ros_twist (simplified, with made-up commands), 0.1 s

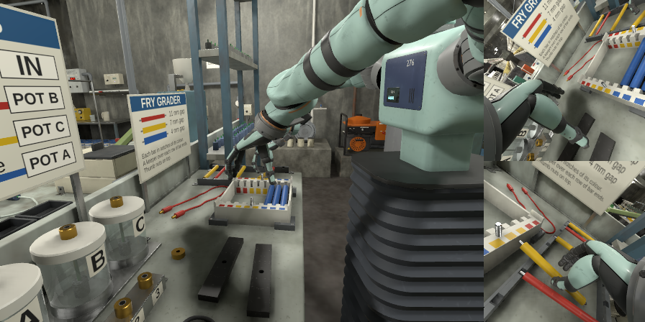R 438 -238 928, 3 23 -97, 99 -17 -1, 23, tips 13 22 105, 17 57 106, 3 57 105. L 473 185 1045, 0 0 -100, -88 48 0, 81, tips 13 10 103, 18 -89 104, 3 -90 105. Base. Camera 460 731 1229, 6 -96 -26, -100 -5 -4

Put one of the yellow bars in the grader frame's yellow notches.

right_twist: {linear: {x: 0.006, y: 0.005, z: -0.065}, angular: {x: 0.00, y: 0.00, z: 0.00}}
right_gripper: {position: 0.023}
right_thumb: {thumb_x: 0.000, thumb_y: 0.000, thumb_z: 0.000}
right_index: {index_x: 0.000, index_y: 0.000, index_z: 0.000}
right_middle: {middle_x: 0.000, middle_y: 0.000, middle_z: 0.000}
left_twist: {linear: {x: 0.000, y: 0.000, z: 0.000}, angular: {x: 0.00, y: 0.00, z: 0.00}}
left_gripper: {position: 0.081}
left_thumb: {thumb_x: 0.000, thumb_y: 0.000, thumb_z: 0.000}
left_index: {index_x: 0.000, index_y: 0.000, index_z: 0.000}
left_middle: {middle_x: 0.000, middle_y: 0.000, middle_z: 0.000}
cmd_vel: {linear: {x: 0.000, y: 0.000}, angular: {z: 0.00}}
